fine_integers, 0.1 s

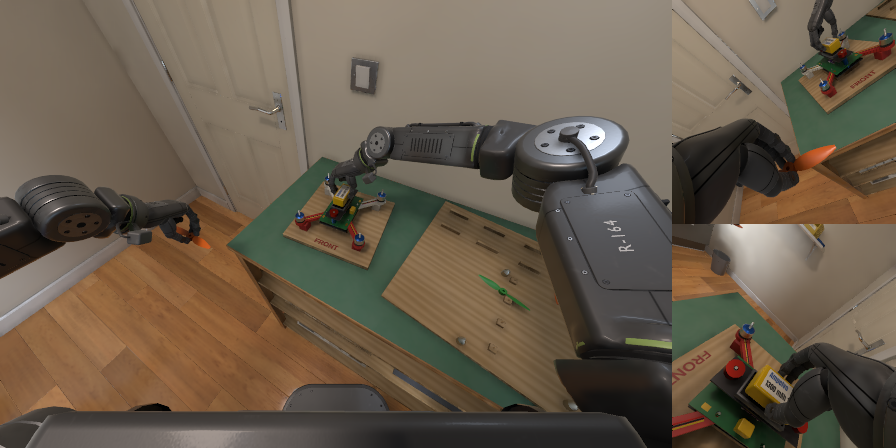R 619 -17 124, 0 0 -100, 43 90 1, 29, tips 13 18 105, 20 59 105, 5 59 105, -9 36 47, -18 35 43. L 429 323 171, 0 -1 -100, -96 28 0, 9, tips 13 -27 104, 20 -48 105, 5 -50 105, -9 -36 47, -18 -35 43. Base. Head 0 50. Camera 131 2 565, 64 0 -77, 0 -100 0
61905,-1707,12375,6977,30600,82,2884,1288,1760,10477,2007,5887,10544,501,5920,10514,-897,3614,4716,-1841,3509,4263,42876,32278,17143,18842,-25083,76,936,1270,-2696,10427,1960,-4764,10504,505,-5021,10504,-860,-3598,4692,-1833,-3521,4269,0,0,0,16,8709

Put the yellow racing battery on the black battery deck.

61827,-1704,12091,6987,30597,77,1385,1524,3677,10034,1887,4853,10272,526,5096,10242,-915,3637,4708,-1810,3510,4261,42866,32275,17151,18840,-25081,69,0,1355,-3595,10155,1857,-4229,10322,494,-4659,10366,-871,-3622,4686,-1801,-3521,4259,-6,-11,2,13,8708
